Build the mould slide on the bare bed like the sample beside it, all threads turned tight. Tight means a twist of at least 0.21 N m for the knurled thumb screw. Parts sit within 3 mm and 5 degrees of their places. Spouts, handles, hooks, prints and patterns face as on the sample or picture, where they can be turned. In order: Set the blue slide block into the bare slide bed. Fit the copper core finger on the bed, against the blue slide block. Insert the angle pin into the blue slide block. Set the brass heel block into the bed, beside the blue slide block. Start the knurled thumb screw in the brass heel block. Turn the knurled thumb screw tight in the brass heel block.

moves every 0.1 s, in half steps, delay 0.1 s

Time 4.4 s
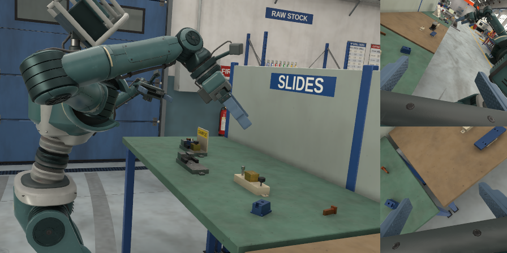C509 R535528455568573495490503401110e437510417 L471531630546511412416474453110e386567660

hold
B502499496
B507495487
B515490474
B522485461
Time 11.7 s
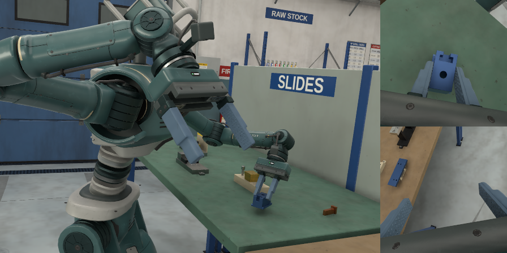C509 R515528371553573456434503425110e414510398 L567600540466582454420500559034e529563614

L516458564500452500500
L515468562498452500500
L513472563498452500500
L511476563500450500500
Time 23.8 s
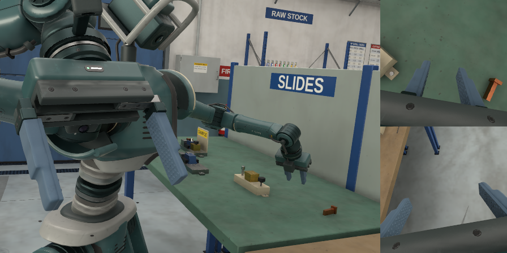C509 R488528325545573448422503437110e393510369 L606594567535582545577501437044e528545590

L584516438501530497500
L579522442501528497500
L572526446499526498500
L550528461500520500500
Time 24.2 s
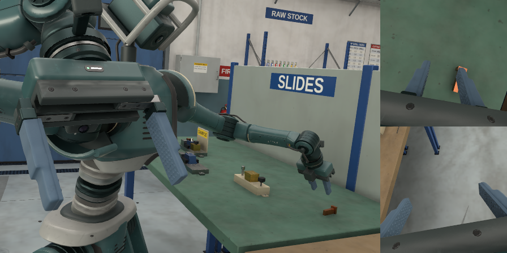C509 R488528325545573448422503437110e393510369 L624598553545582536561501421044e538553578

L527528480500510500500
L512518493499504498500
hold
hold
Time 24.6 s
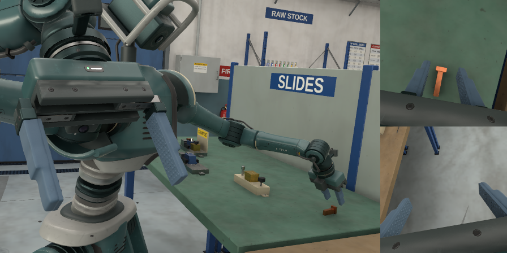C509 R488528325545573448422503437110e393510369 L631603547548582531553501416044e542555572

hold
hold
L501512504
L502524506
L504528505
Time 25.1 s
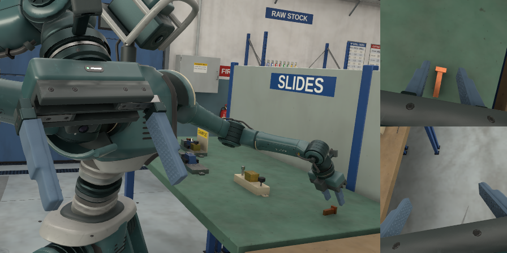C509 R488528325545573448422503437110e393510369 L632604548549582531553500415044e542556572

L504522505
L501512504
hold
hold
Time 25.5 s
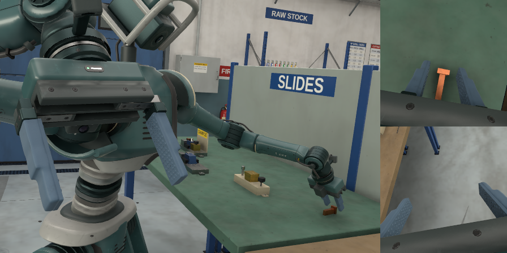C509 R488528325545573448422503437110e393510369 L632609549548582531553500415044e542557571

L502500499500500500460
L502500499500498500460
L500500500500500500460
L500500500500500500465
hold
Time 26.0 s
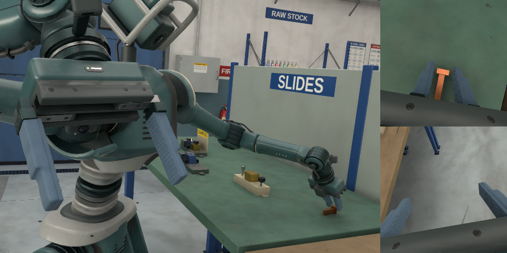C509 R488528325545573448422503437110e393510369 L632609548548582531554500416026e542557571

hold
hold
hold
L500478500
L500454500
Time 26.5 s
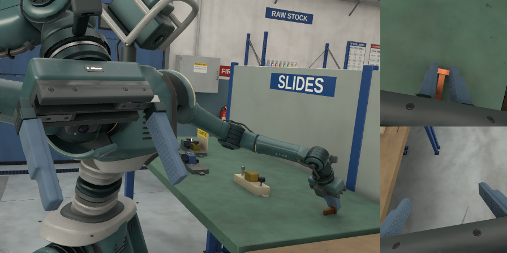C509 R488528325545573448422503437110e393510369 L632609548548582531554501416019e542557571

L500428500
L500410500
L500400500
L498398501
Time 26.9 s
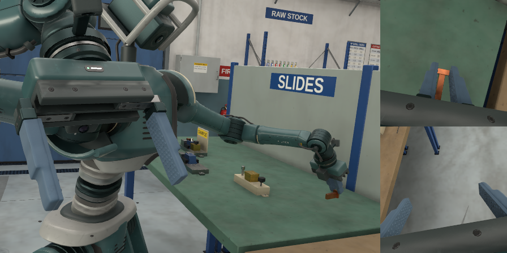C509 R488528325545573448422503437110e393510369 L632592548548582531554500416019e543553573

L500400500
L500408500
L500430500
L500452500
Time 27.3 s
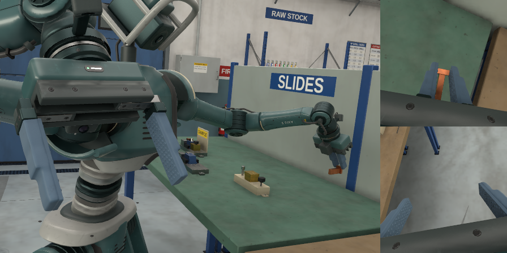C509 R488528325545573448422503437110e393510369 L632571548548582531554500416019e545546573

L502476499
hold
L500500500
hold
hold
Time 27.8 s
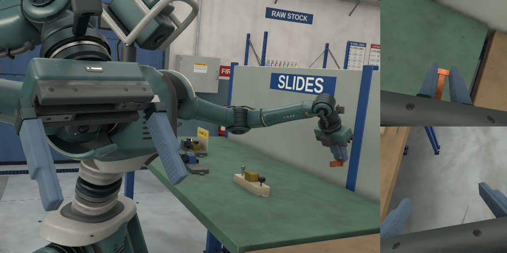C509 R488528325545573448422503437110e393510369 L632567548548582531554500416019e546543573

B500502501
B499504503
B498507506
B497510508
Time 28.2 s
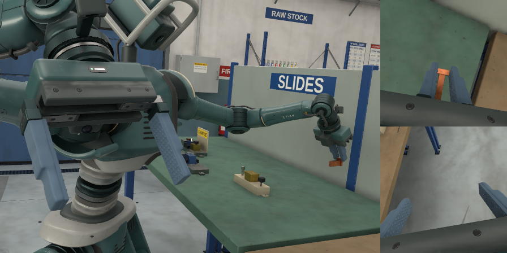C509 R489528327545573448423503437110e394510369 L632567551548582531554500416019e546543574

B497513511
B497515513
B496518515
B495520516
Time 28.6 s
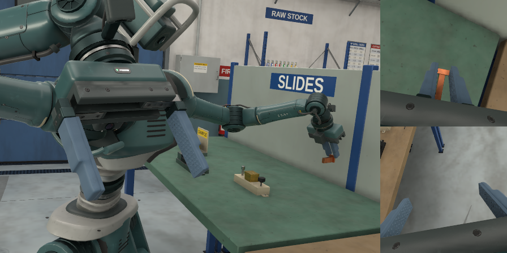C509 R495528334547573450425503434110e398510373 L630567563547582533557500418019e543543582

B494523519
B494525521
B493527523
B493529524
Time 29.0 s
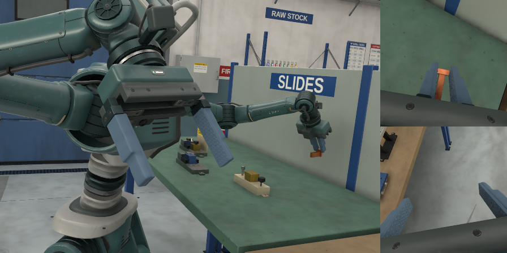C509 R504528347550573453429503430110e404510380 L625567584545582536562500421019e538543597

B492531526
B492532527
B491534528
B491536529
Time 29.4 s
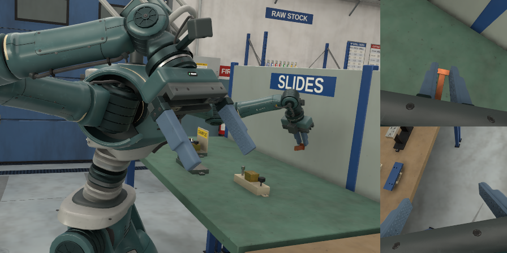C509 R515528366553573457435503424110e413510390 L617567611542582539568500427019e529543617

B491537530
B491537532
B490538532
B490539532
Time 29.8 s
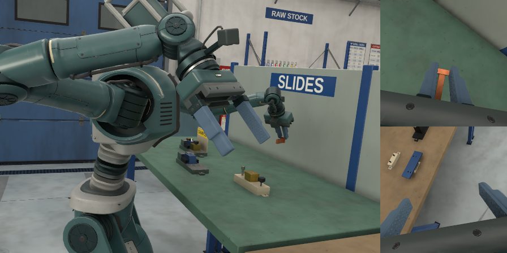C509 R526528388557573462442503418110e422510403 L604567642538582543575500433019e517543639

B490539532
B490539533
B489539533
B490539533
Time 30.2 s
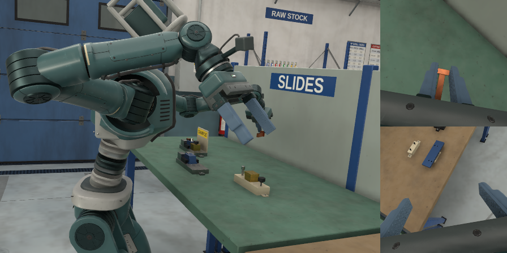C509 R535528413560573468451503413110e430510417 L588567674534582546581500441019e501543662

B490539532
B490538532
B490537531
B491536530
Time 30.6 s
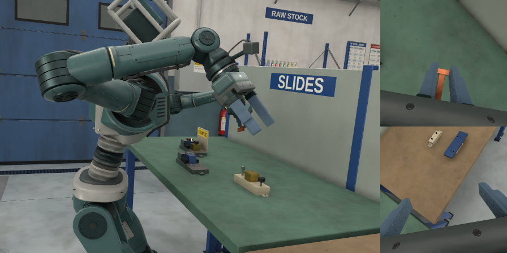C509 R542528439563573474459503409110e437510433 L569567703529582549586500449019e483543683

B492534529
B492533527
B492531526
B492530525
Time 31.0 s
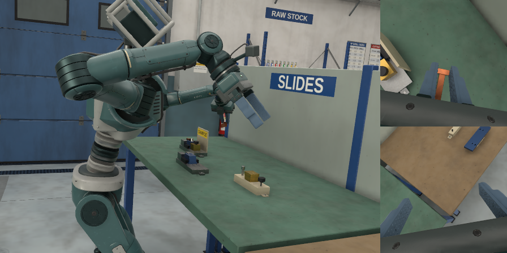C509 R546528462565573479467503406110e442510447 L550567728525582552590500457019e466543701

B493528523
B494526521
B494523520
B495521518
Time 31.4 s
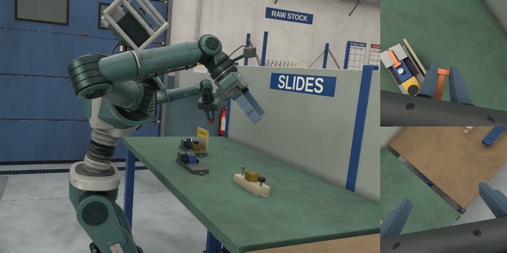C509 R547528481567573484474503403110e445510459 L533567746521582553593500463019e450543714

B496519515
B496516513
B496513511
B497511509
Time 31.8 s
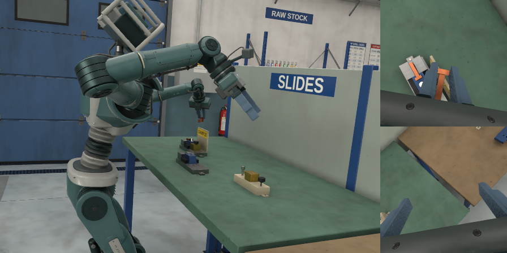C509 R547528493567573487478503402110e446510467 L521567757518582554595500467019e439543722

B498508507
B499505505
hold
hold
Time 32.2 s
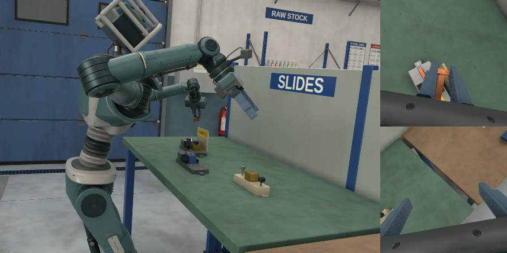C509 R547528498568573488480503402110e447510470 L516567761517582555595500469019e434543725

hold
hold
hold
L500498483500514500500
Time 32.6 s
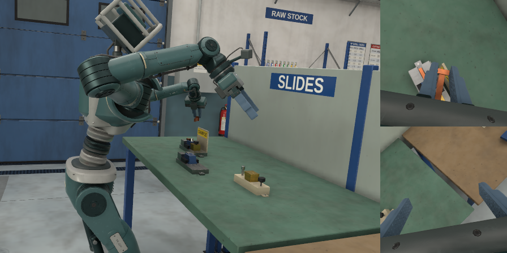C509 R547528497568573488480503402110e447510470 L516567761517582555595500469019e434543725

L500496466500526500500
L497498461500532500500
L500500460500536500500
L500502458499536502500
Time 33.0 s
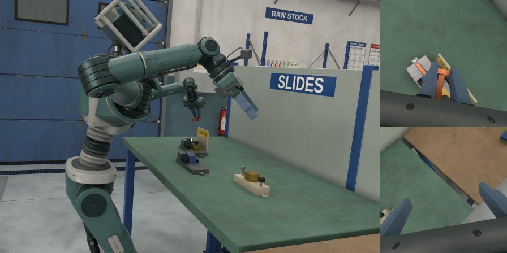C509 R547528497568573488480503402110e447510470 L516566754528582551587500451019e429543726

L499500455499536502500
L499502455500536500500
L498502457498536499500
L498504457498534499500
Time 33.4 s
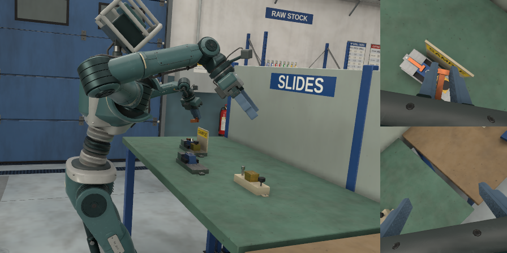C509 R547528497568573488480503402110e447510470 L516567745540582541571501430019e422543727

L499502455500534500500
L497504454500536500500
L497504456500536500500
L497504456500536500500
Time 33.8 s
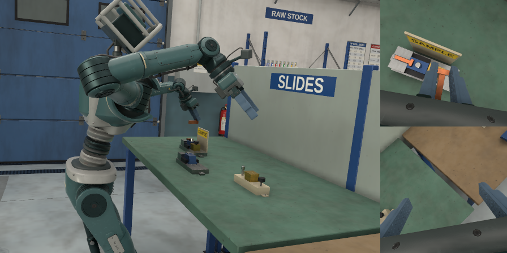C509 R547528497568573488480503402110e447510470 L515568735550582529550500413019e416542728

L499504455500536500500
L497506454500536500500
L495506454499534502500
L495506454499534502500
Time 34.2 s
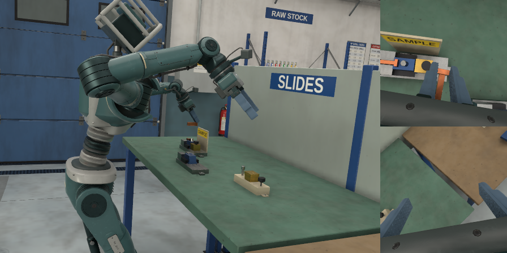C509 R547528497568573488480503402110e447510470 L515569725556582514524500403019e411540728

L497506456500536500500
L495508456500536500500
L495508454498536499500
L495508454498536499500
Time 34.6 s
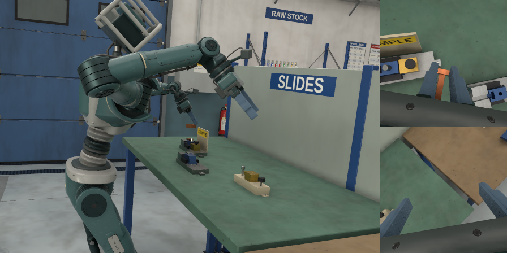C509 R547528497568573488480503402110e447510470 L514570715557582499498501400019e409540728

L495508456500536500500
L493510455500534500500
L493510453500534500500
L493510453500536500500
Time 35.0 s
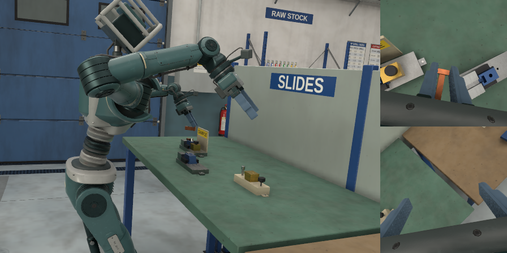C509 R547528497568573488480503402110e447510470 L513572705556582484471500404019e409540728

L493512455500536500500
L492514457500536500500
L492514457499536502500
L493516455499536502500
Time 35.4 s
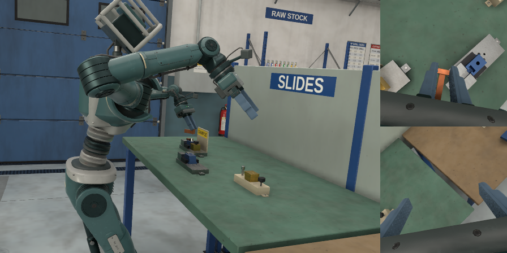C509 R547528497568573488480503402110e447510470 L511575696549582469446500416019e411543727

L493518455500534500500
L490520456500534500500
L490520458500536500500
L492524457500536500500
